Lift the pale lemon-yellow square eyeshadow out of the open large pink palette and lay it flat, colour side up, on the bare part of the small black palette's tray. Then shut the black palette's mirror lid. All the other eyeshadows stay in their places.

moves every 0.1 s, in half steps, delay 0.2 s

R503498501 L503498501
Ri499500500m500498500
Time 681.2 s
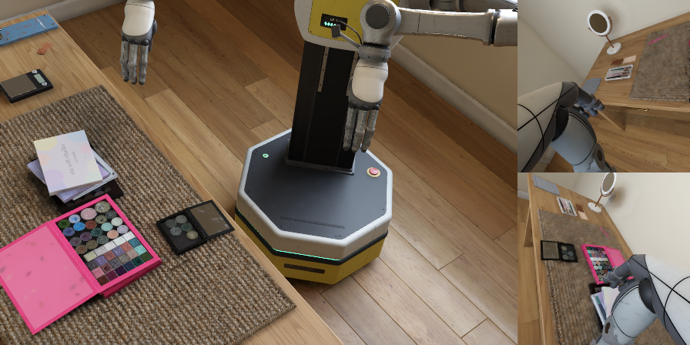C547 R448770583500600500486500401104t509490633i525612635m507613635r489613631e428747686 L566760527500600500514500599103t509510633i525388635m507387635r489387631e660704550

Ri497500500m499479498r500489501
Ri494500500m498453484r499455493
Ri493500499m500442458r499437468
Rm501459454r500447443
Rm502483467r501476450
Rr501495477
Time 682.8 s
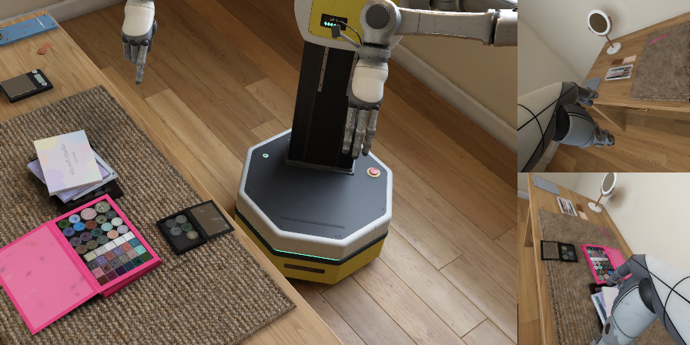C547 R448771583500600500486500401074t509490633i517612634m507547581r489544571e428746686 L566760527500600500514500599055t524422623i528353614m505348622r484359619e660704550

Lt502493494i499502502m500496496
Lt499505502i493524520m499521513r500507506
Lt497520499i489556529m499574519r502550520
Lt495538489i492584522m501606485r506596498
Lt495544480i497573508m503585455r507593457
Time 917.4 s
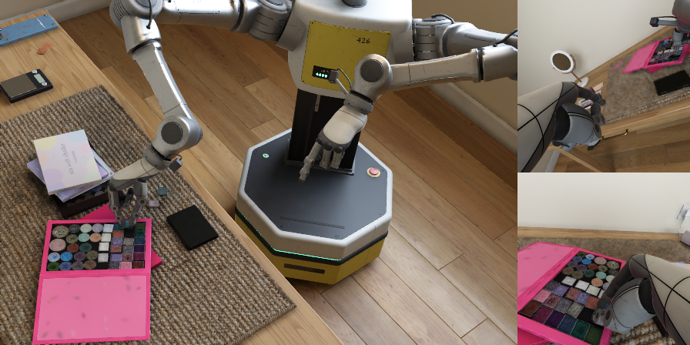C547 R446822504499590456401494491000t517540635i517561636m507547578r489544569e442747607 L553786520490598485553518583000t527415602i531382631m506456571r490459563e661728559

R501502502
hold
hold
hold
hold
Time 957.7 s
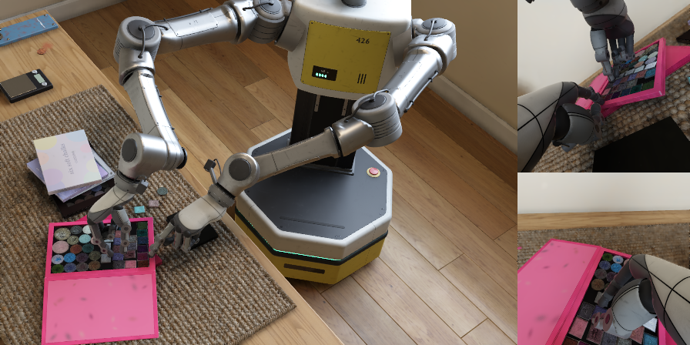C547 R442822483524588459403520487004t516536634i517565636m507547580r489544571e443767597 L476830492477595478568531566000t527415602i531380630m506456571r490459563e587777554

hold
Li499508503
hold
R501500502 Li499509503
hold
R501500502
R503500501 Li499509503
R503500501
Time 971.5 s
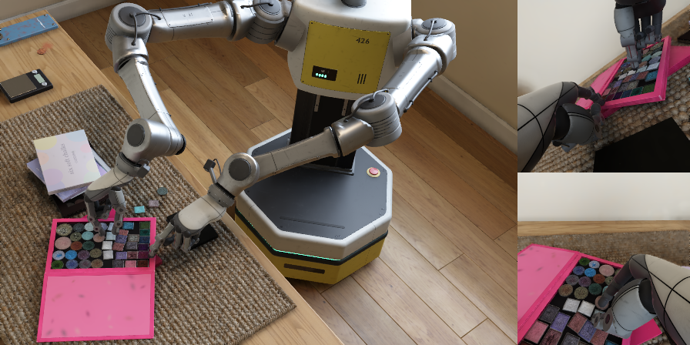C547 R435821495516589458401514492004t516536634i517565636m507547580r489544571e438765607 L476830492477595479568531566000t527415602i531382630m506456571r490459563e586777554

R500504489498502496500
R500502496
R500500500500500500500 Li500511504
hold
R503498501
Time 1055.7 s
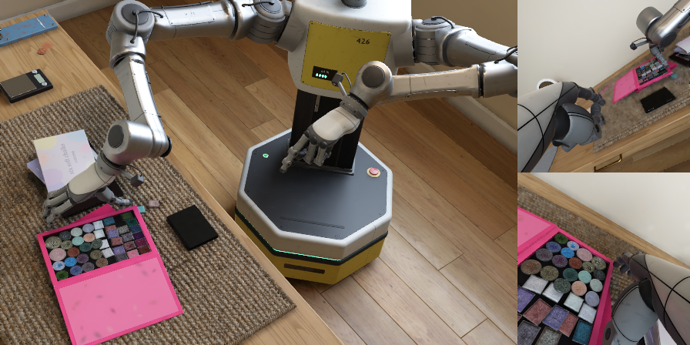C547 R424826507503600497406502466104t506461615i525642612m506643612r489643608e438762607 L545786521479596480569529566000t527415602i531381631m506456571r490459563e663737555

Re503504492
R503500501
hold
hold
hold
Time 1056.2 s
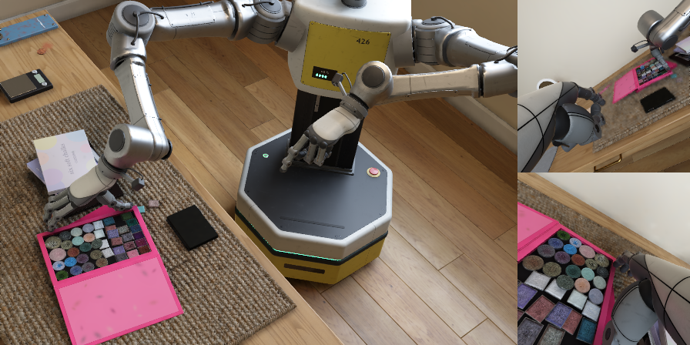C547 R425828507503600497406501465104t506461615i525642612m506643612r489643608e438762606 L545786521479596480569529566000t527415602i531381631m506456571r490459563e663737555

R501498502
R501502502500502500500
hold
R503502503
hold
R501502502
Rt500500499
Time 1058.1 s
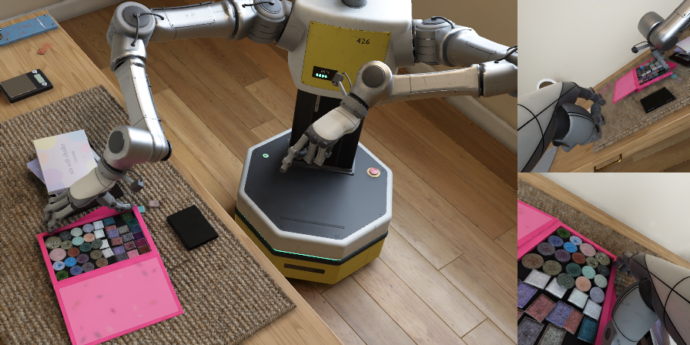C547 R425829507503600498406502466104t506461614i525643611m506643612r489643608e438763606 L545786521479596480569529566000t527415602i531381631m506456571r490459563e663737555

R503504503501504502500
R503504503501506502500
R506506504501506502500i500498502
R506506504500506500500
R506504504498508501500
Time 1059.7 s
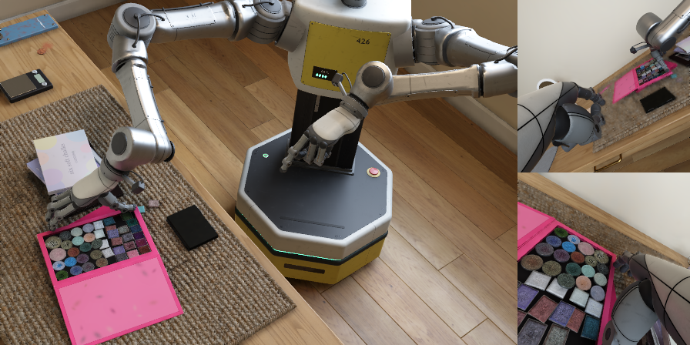C547 R426829507503600497404502472104t506461614i524641613m506643612r489643608e439763605 L545786521479596480569529566000t527415602i531381631m506456571r490459563e663737555

R501456502t500499500i501501499
R503448501t500500501i501503498
R503452501t500500499
R501462502t500499499i501502499
R501478502
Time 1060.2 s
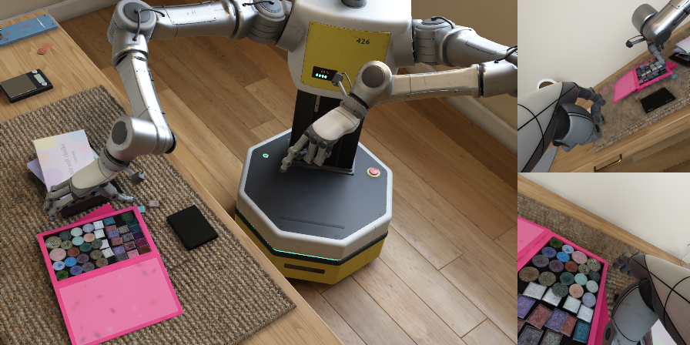C547 R426819507503600497404502473104t506461616i524642612m506643612r489643608e439759606 L545786521479596480569529566000t527415602i531381631m506456571r490459563e663737555

R503492501
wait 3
Rt500503503i498496505m500490505r500498502
Rt501511510i495487514m499457510r498470512
Rt502520514i493480517m499422493r498425504
Rt503523513i494474516m500420471r500410472
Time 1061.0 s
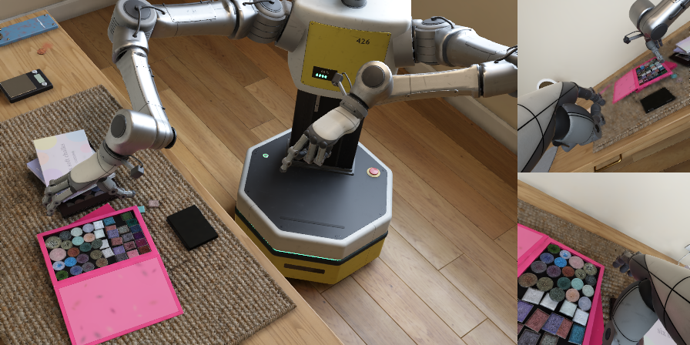C547 R426816507503600497404502473104t506462617i524641615m506637615r489641610e439759606 L545786521479596480569529566000t527415602i531381631m506456571r490459563e663737555

Rt502519509i496481510m501450460r502436453
hold
Rr501495484
Rm501499497r501499494
hold
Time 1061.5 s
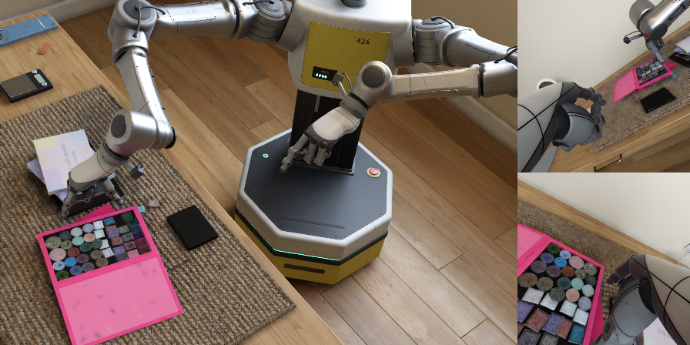C547 R426816507503600497404502473074t509490633i516613634m506548582r489544575e439759606 L545786521479596480569529566000t527415602i531381631m506456571r490459563e663737555

Le501528487
Le501552476
Le499564472
Rt500502500i500494501 L501500502e496562474
R498496501497498499500t501505500i500491501 L488504503e485544478
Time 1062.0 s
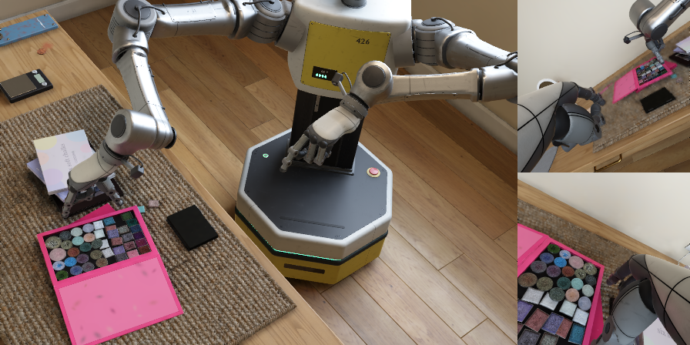C547 R426816507503600497404502473073t509490633i516612634m507547581r490543571e439759606 L545786521479596480569529566000t527415602i531381631m506456571r490459563e664745552

R494494500496494495500t501508501i500489501 L474506504500502500500e470520484
R488492498494492492500t502509500i500490500 L459510506501502497500
R484490498492492490500t502510500i500490500 L453512506
R483490496492492490500t502511500i500489500 L448514506502502499500
R485492495492490490500t502511500i500489500 L446516505502502499500
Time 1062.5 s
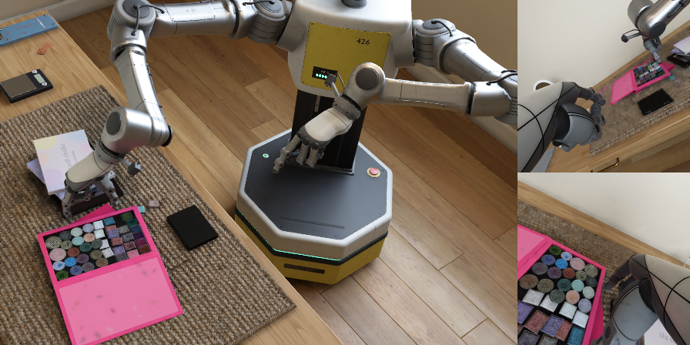C547 R424816506507600494405505469056t510500634i516598635m507547581r490543571e438759609 L538788522480596481570528566000t527415602i531381631m506456571r490459563e655751547

R487490495490490491500t502511500i500489500 L446516505501502497500
R484490498490490491500t502511500i500489500 L444516506
R484490498492492490500t502511500i500489500 L444514506500502500500
R485490495492492490500t502509500i500489500 L444514506500504500500e442508496
R485492495490490491500t501507500i500489500 L444514506502504499500
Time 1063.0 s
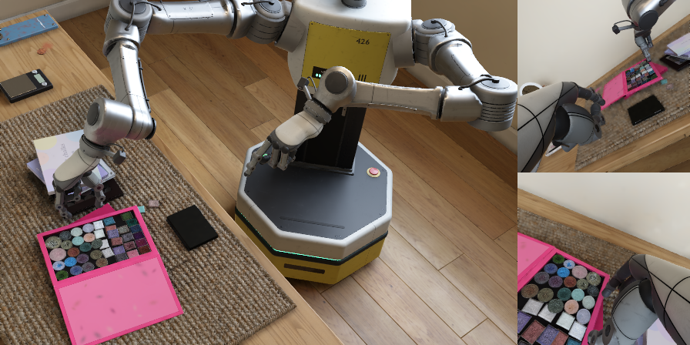C547 R420814505517598488409511460031t513517634i516581635m507547581r490543571e436760612 L523793523482597483571525565000t527415602i531381631m506456571r490459563e639753544

R483492496489490489500t501507500i500489500 L444514506
R483492496491490489500t501508501i500495500e499500503 L444516506502502499500
R485492495491490489500t501509501i500496500 L446516505
R485492495489490489500t500501500i501496499 L447514507500502500500
R483494496489490489500t501514496i503483495m500500498r500500498 L445516508500502500500
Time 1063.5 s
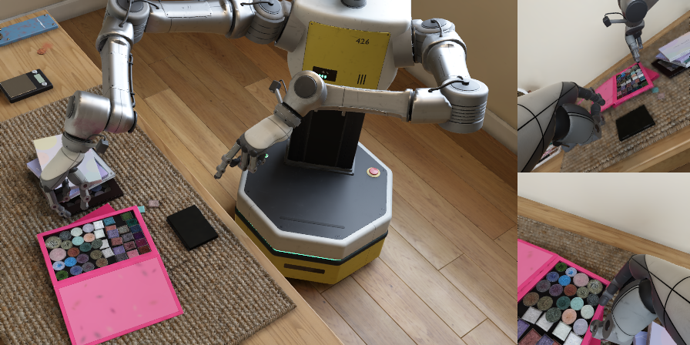C547 R415813503528594483415516451011t515529634i517567636m507547580r490543571e435760615 L507797524483597485574523564000t527415602i531381631m506456571r490459563e624755544

R483494496488488487500t501503500i500499500m499500500r499500500 L444516506501504497500
R483496496488488487500t500505499i500498500 L444516506e436510513
R485498495491490493500t501514496i502491496m500500498r500500498 L444514506502502499500e440508516
R487498495497492497500t500499501i499505501m501500500r500500501 L445516508502502499500
R489500494499494498500m500500501 L447518507502504499500
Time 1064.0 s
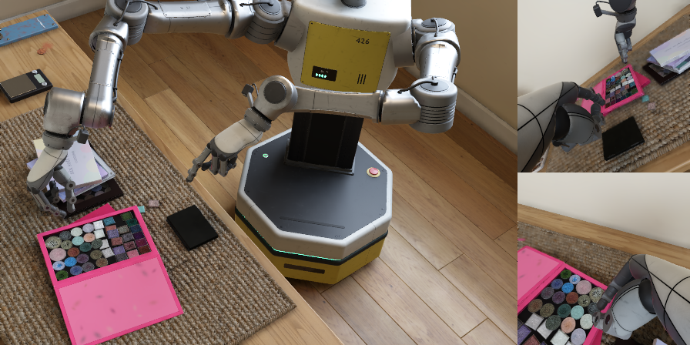C547 R411812501540589477422520440000t517538633i518559634m506547580r489543571e434763615 L492802525485598487576520562000t527415602i531381631m506456571r490459563e608757547

R488502492500494500500t499494502r500500502 L447518507
R489504494498492501500 L446518505500502500500
R490506496498492501500 L447520507
R490508496501492502500 L447522509
R491508493501492502500 L449524508498500501500e441518531
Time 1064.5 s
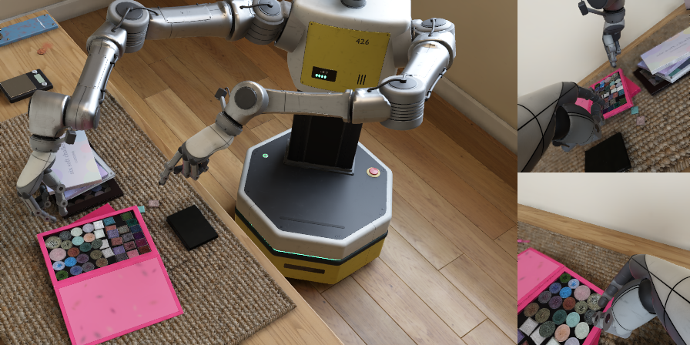C547 R407813498543588479427520435003t516537634i517564635m506547581r489543572e435765610 L477808526486599490577517561000t527415602i531381631m506456571r490459563e592762553

R493510494500492500500 L454530508
R492510497500494500500 L459536510e449522529
R495512498500496500500 L470540510e459516526
R497512499 L480536508e468526517
R503512501 L487532505e478544509
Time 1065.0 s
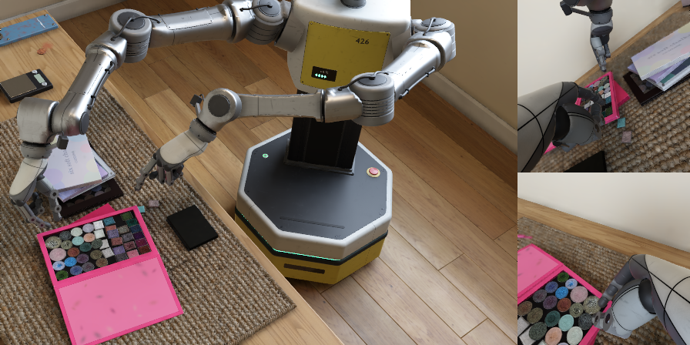C547 R404817497544588482432520430003t516537634i517564635m506547581r489543572e438768605 L464817528487599490578517561000t527415602i531381631m506456571r490459563e579766560

R503510503 L493530503e485546506
R502506504 L497524503e492528506
R502502504 L501518502e495518504
hold
L503500503
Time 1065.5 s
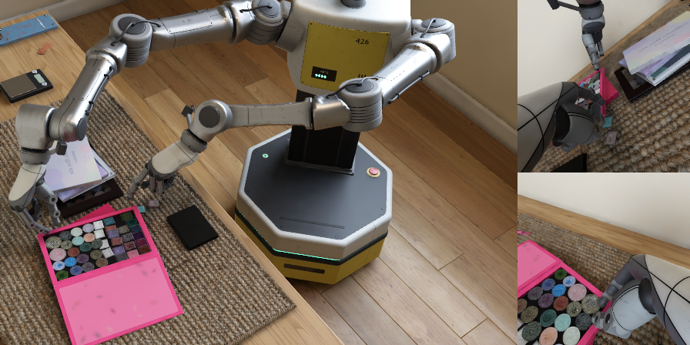C547 R403820496544588482432520430003t516537634i517564635m506547581r489543572e438770604 L460825529486598489578517561000t527415602i531381631m506456571r490459563e577773561

hold
hold
R513498505 L501504502
R521500509499500503500 L499508503
R522502511 L501510502
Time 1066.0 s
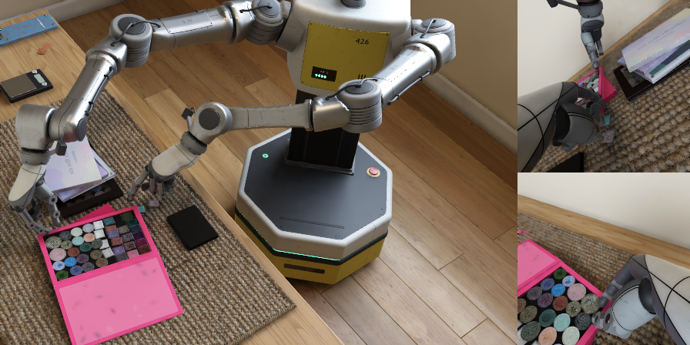C547 R404820497544588482432520430003t516537634i517564635m506547581r489543572e437770605 L460826529486598489577518561000t527415602i531381631m506456571r490459563e576774561

R519502509 L503510501
R516504507 L503508501500500500500
R509504505 L503506501e494496507
R502502504 L503504501
R502502504 L504500500
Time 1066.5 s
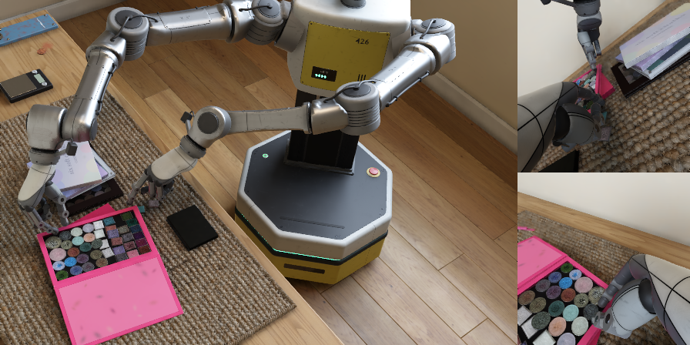C547 R408822498543588482431519430003t516537634i517564635m506547581r489543572e435769610 L460829529486598489578517561000t527415602i531381631m506456571r490459563e576775561

L504502500
R503500503
hold
hold
hold
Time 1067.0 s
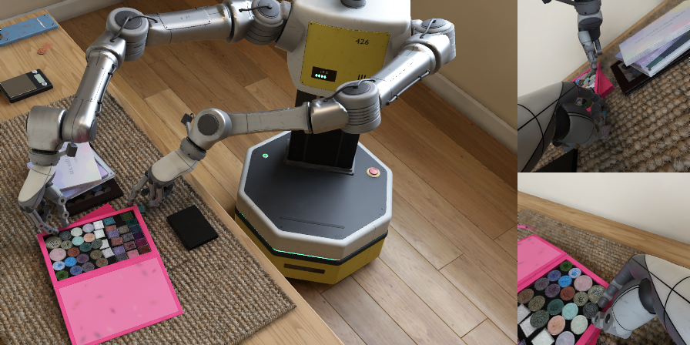C547 R408823498543588482432519430003t516537634i517564635m506547581r489543572e435769610 L460830529486598489578517561000t527415602i531381631m506456571r490459563e576775561

R502496504 L504498500
R500496506501500497500 L506496498e495494504
R502496506501502497500 L506496498e496484506
R505498507 L506496500e493488505
R506498508500504500500 L509498501e501494502
R506496508500506500500 L511498500e504500498
R506496508500508500500 L512498497
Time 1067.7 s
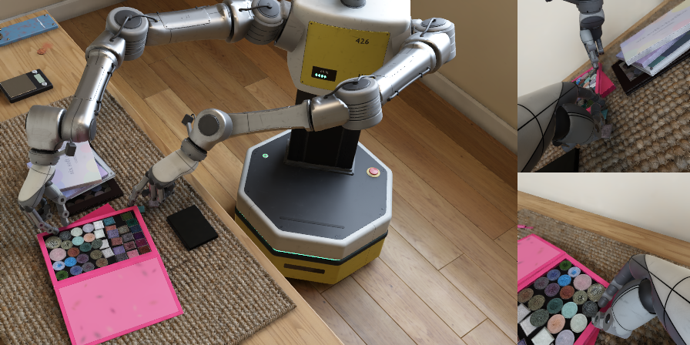C547 R408823499544588482431521431003t516537634i517564635m506547581r489543572e435769611 L461830528486598489578517561000t527415602i532381631m506456571r490459563e576771561

R506496510498508501500 L513498495i499501500
R505496513498508501500 L515498494
R507498512500508500500e498492505 L514498497i498501500
R506498510500508500500 L514498497
R506496510501508502500 L514498497i498501501
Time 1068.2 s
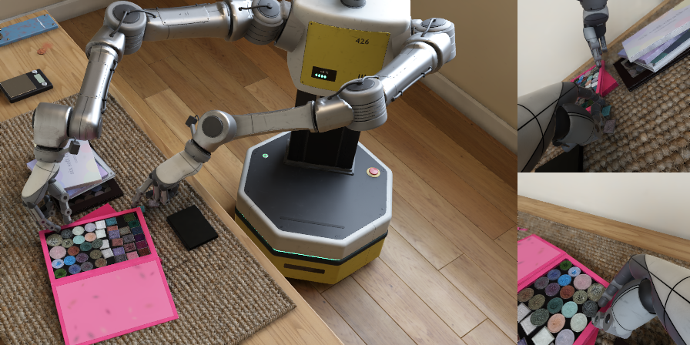C547 R409823501543588478426520436003t516537634i517564635m506547581r489543572e433767615 L463830527486598489578518560000t527415602i532381631m506456571r490459563e579771559

R506496510501508502500 L513498495
R506496510500508500500 L513498495
R508496510500508500500i500501500 L513498495i498500500
R508498510500508500500 L511498495
R508498510500508500500 L511498495
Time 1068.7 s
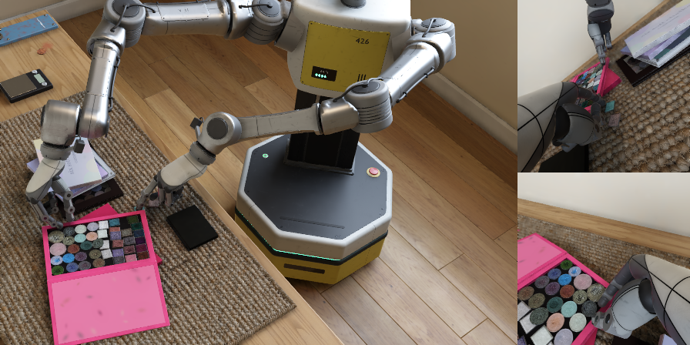C547 R410823503541588475421520442003t516537634i517564635m506547581r489543572e432765619 L466830525486598489578518560000t527415602i531382631m506456571r490459563e582771557

R509498511500508500500i499500500 L513498495
R509496511500508500500 L513496495
R506496510500508500500 L511496495
R506498508502506499500 L509498496
R505498507502504499500 L507498497i500499500
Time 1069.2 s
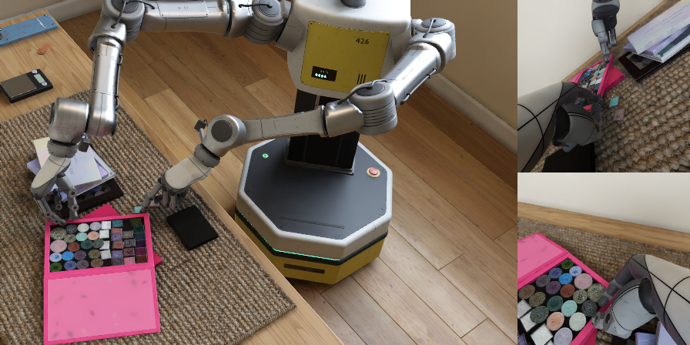C547 R411823505539588472417520448003t516537634i517565636m506547581r489543572e431764622 L469830523486598489578517560000t527415602i530382631m506456571r490459563e584771556

R504498505500502500500
hold
hold
R503498503 L504498500
R504498505500502500500i500499500 L506498500i500498499
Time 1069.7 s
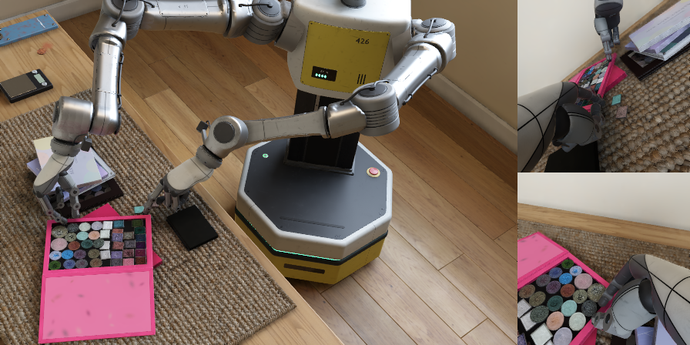C547 R412823506538588471416520450003t516537634i517565636m506547581r489543572e431764622 L470830523486598489578517560000t527415602i531382632m506456571r490459563e585771555

R508496508500504500500 L508498499
R508496510500506500500 L509498496
R508498510500508500500 L510498494
R510498509500508500500 L512498493
R510498509500508500500 L512498493
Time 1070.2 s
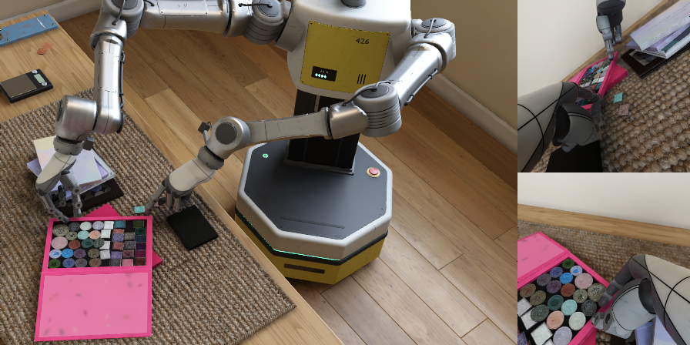C547 R413823508537588470414520454003t516537634i517565636m506547581r489543572e430763624 L471830521486598489578517561000t527415602i531382631m506456571r490459563e586771554

R510496509500508500500 L512498493
R511496511500510500500i500499500 L511498491i499499499
R511496511500510500500 L511496491
R510498509500508500500i500498499 L510496492
R510498509500508500500 L510498494i499500500
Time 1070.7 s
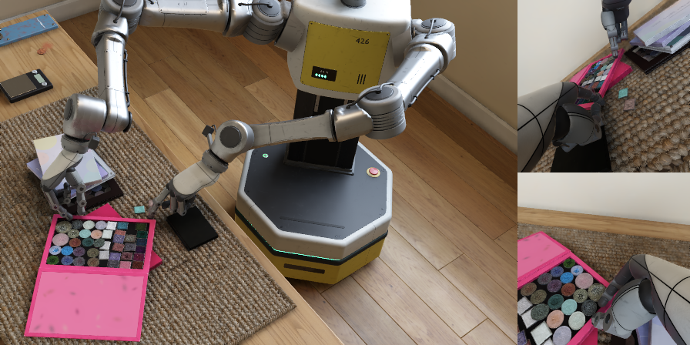C547 R415823510534588467410520461003t516537634i517565636m506547581r489543572e430763627 L474830519486598489578517561000t527415602i531381631m506456571r490459563e589771553

R510498509500508500500 L510498494
R510496509500508500500 L510498492
R510496509500508500500i499500500 L510498492i499500501
R510496509500508500500 L511498491
R512498508500508500500i499501500 L511498491i499499500
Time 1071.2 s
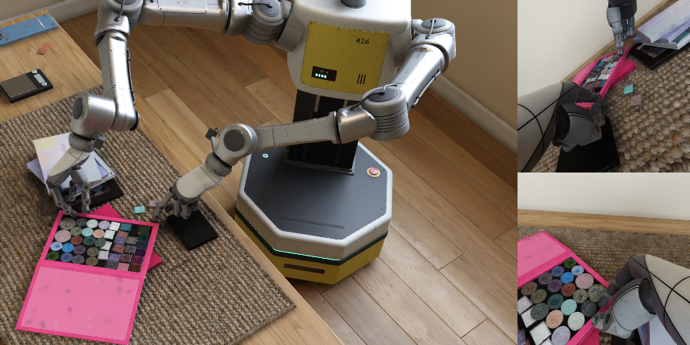C547 R417823511531588464407520468003t516537634i517564635m506547581r489543572e429762628 L476830517486598489578517560000t527415602i531382631m506456571r490459563e590771552

R512498508500508500500 L509498490
R510498509502508499500 L507498491e497496503
R510498509502508499500 L510498492e496496502
R512496508500508500500 L510496492
R512496508501508502500 L509496490i499498499
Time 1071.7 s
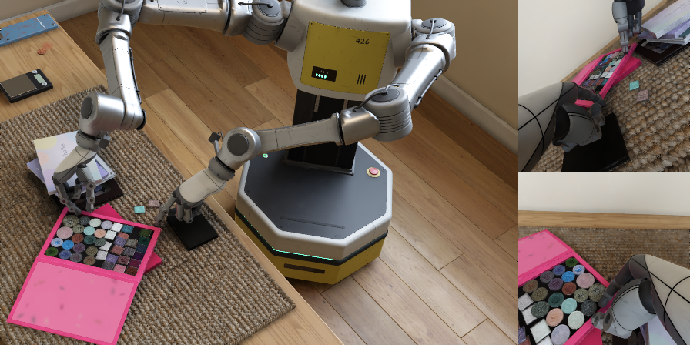C547 R419823513529588462405521475003t516537634i517564635m506547581r489543572e429762629 L478830514486598489578517560000t527415602i531382631m506456571r490459563e592770551

R514496507500508500500 L507496491
R511498506500510500500 L507498491
R511498506500510500500 L507498491
R513498505500508500500i499501500 L509498490i500498500
R513496505500508500500 L507498491
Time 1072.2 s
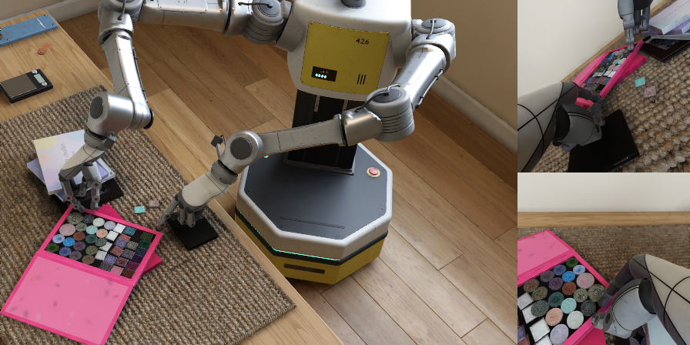C547 R422823514525588460403520484003t516537634i517565635m506547581r489543572e429762629 L479830511486598489578517561000t527415602i530381631m506456571r490459563e593770551

R511496506500508500500 L507496491
R511498506500506500500 L506496493i501498499
R509498505500504500500e503494492 L505498496i501497498
Ri499499500 L504498498
Li500499499
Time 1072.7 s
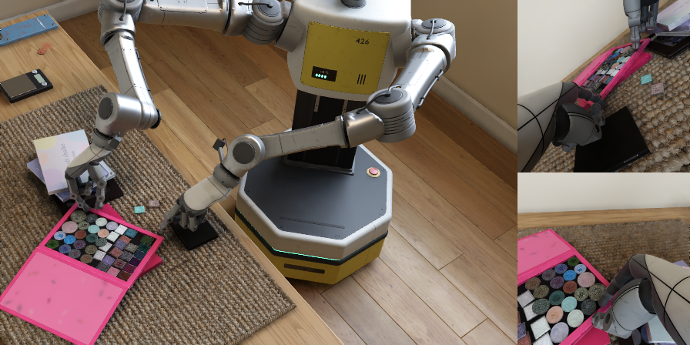C547 R424823515523588458403520489004t516537634i517566635m506547581r489543572e430761629 L480830508486598489578517561000t527415602i531381631m506456571r490459563e593770551

hold
hold
R503498503500502500500 L502498499
R506498504500504500500i500499500 L501498497
R509498505500506500500 L502498495
R510498504500508500500 L504498494i499499500
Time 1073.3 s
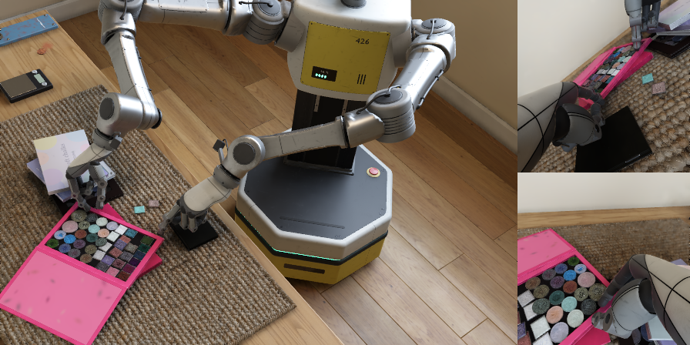C547 R424823516522588458402520491003t516537634i517565636m506547581r489543572e430761628 L480830508486598489578517561000t527415602i532381631m506456571r490459563e593771551

R513498505500508500500 L505498491
R513498505500508500500 L506498489500498500500
R513498505502508499500i500498499 L506498489
R513498505502508499500 L505498491
R513496505500510500500 L505498491
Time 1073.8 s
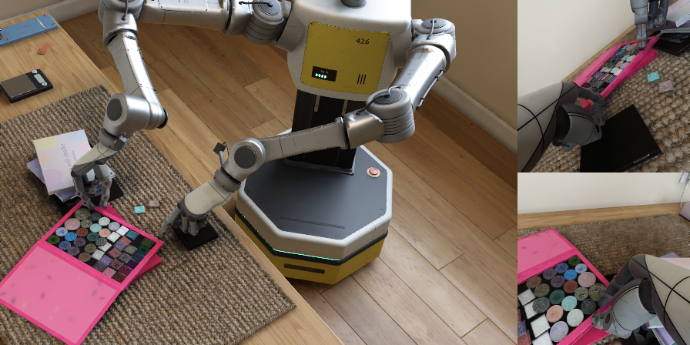C547 R427823517519588456402520498003t516537634i517564636m506547581r489543572e430761627 L481830505486598489577517561000t527415602i531381631m506456571r490459563e593771551

R514496503500510500500 L505498491i499500500
R514496503501508502500i499500500 L504498490
R514498503501508502500 L504498490
R512498504500510500500 L503498490i500499500
R513498505500510500500 L503498490
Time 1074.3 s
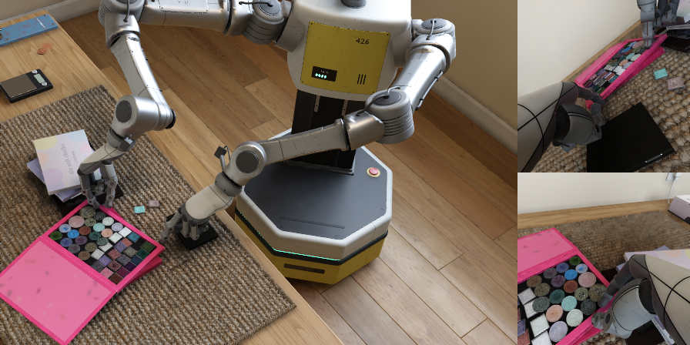C547 R429823517515588455402520507003t516537634i517564635m506547581r489543572e430761625 L482830502486598489577517561000t527415602i531382631m506456571r490459563e593772551

R513498505500508500500 L503498490
R512498504500508500500 L503498490i500498499
R512498504500508500500 L504498490
R514498503500510500500 L504498490
R514496503502510499500 L503496490500500500500
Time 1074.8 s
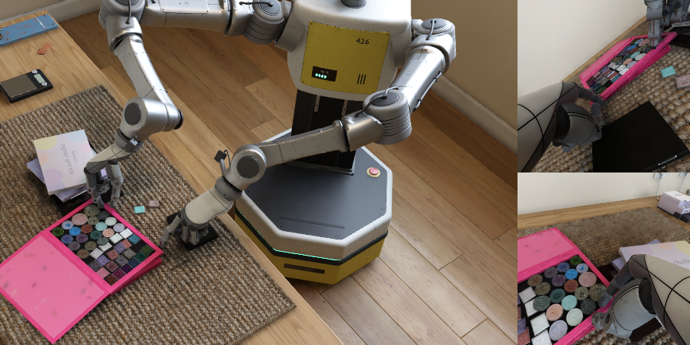C547 R432823518511588454403520515003t516537634i517564635m506547581r489543572e431761624 L482830498486599489577517561000t527415602i531382631m506456571r490459563e591773551

R513496501502508499500 L503496490i500497499
R513498501500508500500 L503496490
R514498503500510500500 L501498491
R514496503500510500500 L501498491
R513498501500508500500 L501498491
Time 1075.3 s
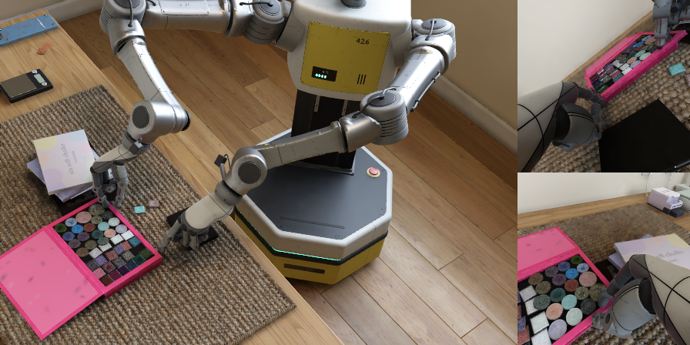C547 R435823518507588453405520523003t516537634i517564635m506547581r489543572e432761620 L482830495487599490577517561000t527415602i531381631m506456571r490459563e590774552

R512498502500506500500 L501496493
R507498501500504500500 L502496495
R505498502500504500500
R503496501
Ri499500500
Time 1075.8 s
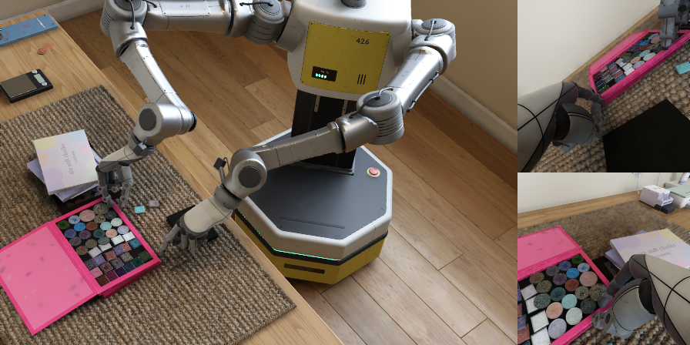C547 R437823518505588453406520528003t516537634i517564635m506547581r489543572e433761618 L481830493487599490577517561000t527415602i531381631m506456571r490459563e588775553

hold
Ri500501500
L507498506
R500494500 L509496507
R500488500 L510484509i500501500e504484498
R502484499 L510468509e506476500
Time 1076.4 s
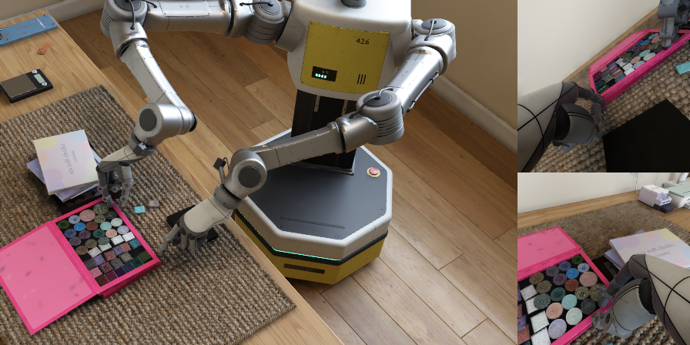C547 R437823518505588453406520529003t516537634i517565635m506547581r489543572e433761618 L482830493487599490577517561000t527415602i531380630m506456571r490459563e589774552

R505476491500502500500 L508450510
R513474479500506500500 L512440508
R526480463499512503500 L532432515
R536486451499516503500e534500430 L556430525
R543490446500518500500 L576434532
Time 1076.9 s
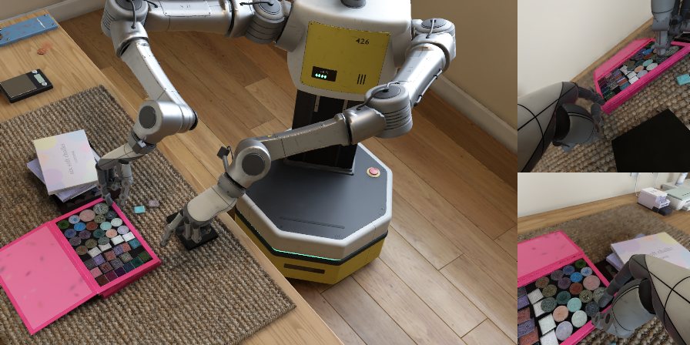C547 R438818514503588453407520532003t516537634i517565635m506547581r489543572e435761613 L484819495486598489577517561000t527415602i531381631m506456571r490459563e595765551

R543494446500520500500 L584444537e590444482
R541500446500520500500 L588450540e591448489
R541500446498520501500 L590456539e590456493
R541502446499518503500 L592460540e590462498
R541504448499518503500 L592460540
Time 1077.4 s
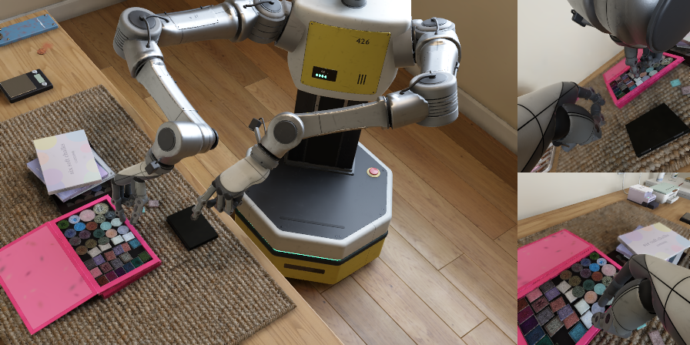C547 R448817500495588453414520547003t516537634i517565635m506547581r489543572e447762593 L504804504486598488577518561000t527415602i531381631m506456571r490459563e621750546

R534508458498514501500 L592460540
R526510468498508501500 L592460540
R518512480500506500500 L590462541
R513510488500506500500 L588464540e582468525
R508504494 L576468533
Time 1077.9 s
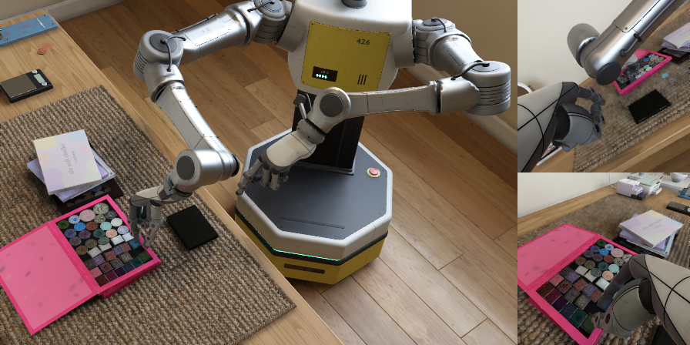C547 R457820488489588454421520558003t516536634i517565635m506547581r489543572e459765580 L528793514486598488577518561000t527415602i531381631m506456571r490459563e646741549

L561472527
L545480520
L532486515
L518494508
R501498502
